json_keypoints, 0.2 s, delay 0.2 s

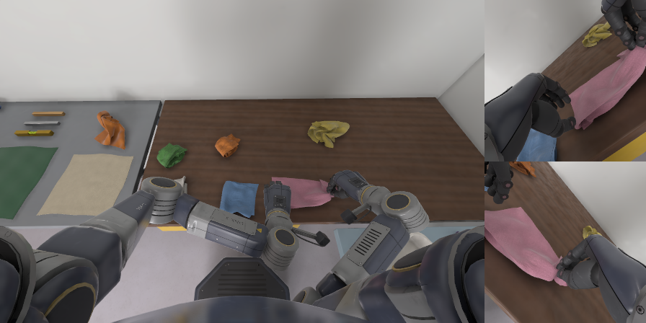R 373 -303 859, 15 0 -99, 94 31 14, 0, tips 17 43 124, 22 53 127, 6 49 126, -13 47 122, -27 49 110. L 347 -122 858, 35 -5 -94, -93 14 -35, 26, tips 14 -26 124, 21 -67 126, 4 -67 125, -12 -67 122, -27 -69 110. Base. Head 0 57. Camera 102 -1 1470, 54 0 -84, 0 -100 0
{"right": {"points": [355.5, -303.1, 978.1, 363.8, -305.9, 858.0, 382.6, -299.6, 860.8], "thumb": [16.5, 43.0, 124.0], "index": [22.5, 53.2, 126.5], "middle": [6.3, 49.1, 125.5], "ring": [-12.5, 47.0, 121.9], "little": [-27.2, 49.3, 109.5]}, "left": {"points": [305.9, -116.1, 970.4, 326.3, -118.4, 850.0, 368.5, -124.8, 865.8], "thumb": [14.5, -26.4, 124.4], "index": [20.9, -67.1, 125.6], "middle": [3.7, -66.7, 125.3], "ring": [-12.5, -67.4, 121.5], "little": [-27.2, -68.8, 109.6]}, "base": [0.0, 0.0, 0.000], "head": [-0.001, 1.001]}

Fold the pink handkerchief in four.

{"right": {"points": [354.4, -303.0, 977.8, 363.7, -306.9, 857.8, 382.0, -299.3, 860.7], "thumb": [20.5, 81.5, 101.1], "index": [18.9, 28.6, 113.8], "middle": [4.8, 37.4, 118.9], "ring": [-12.5, 47.7, 121.8], "little": [-27.1, 49.3, 109.5]}, "left": {"points": [281.5, -115.8, 956.9, 315.5, -120.0, 839.7, 355.5, -125.8, 860.3], "thumb": [14.5, -26.7, 124.5], "index": [20.7, -67.0, 125.6], "middle": [3.8, -67.1, 125.0], "ring": [-12.5, -67.8, 121.5], "little": [-27.1, -69.0, 109.6]}, "base": [0.1, 0.1, 0.000]}
